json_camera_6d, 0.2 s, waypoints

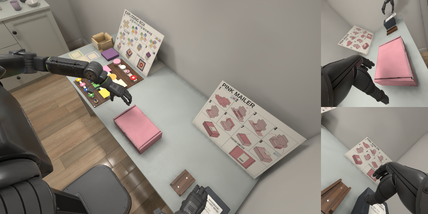R 126 340 641, 28 21 94, 62 -78 -1, 54, tips 13 6 104, 17 72 105, 3 73 105, -11 73 102, -23 75 92. L -210 -28 864, 1 58 81, -96 -21 17, 81, tips 12 8 104, 18 -87 105, 4 -87 105, -11 -88 102, -23 -86 87. Base. Camera 858, 5 -57 -82
{"right": {"position": [0.126, 0.340, 0.641], "rotation": [-0.732, -0.587, 0.346, 0.623, -0.782, -0.008], "gripper": 0.054, "thumb": [0.013, 0.006, 0.104], "index": [0.017, 0.072, 0.105], "middle": [0.003, 0.073, 0.105], "ring": [-0.011, 0.073, 0.102], "little": [-0.023, 0.075, 0.092]}, "left": {"position": [-0.210, -0.028, 0.864], "rotation": [-0.268, 0.785, -0.558, -0.963, -0.212, 0.165], "gripper": 0.081, "thumb": [0.012, 0.008, 0.104], "index": [0.018, -0.087, 0.105], "middle": [0.004, -0.087, 0.105], "ring": [-0.011, -0.088, 0.102], "little": [-0.023, -0.086, 0.087]}, "base": [0.000, 0.000, 0.000]}

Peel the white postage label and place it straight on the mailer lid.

{"right": {"position": [0.124, 0.399, 0.603], "rotation": [-0.684, -0.619, 0.386, 0.645, -0.760, -0.076], "gripper": 0.054, "thumb": [0.013, 0.007, 0.104], "index": [0.018, 0.072, 0.105], "middle": [0.003, 0.073, 0.105], "ring": [-0.011, 0.073, 0.102], "little": [-0.023, 0.075, 0.092]}, "left": {"position": [-0.209, -0.028, 0.864], "rotation": [-0.268, 0.785, -0.558, -0.963, -0.212, 0.165], "gripper": 0.080, "thumb": [0.012, 0.008, 0.104], "index": [0.018, -0.087, 0.105], "middle": [0.004, -0.087, 0.105], "ring": [-0.011, -0.088, 0.102], "little": [-0.024, -0.086, 0.086]}, "base": [0.000, 0.000, 0.000]}
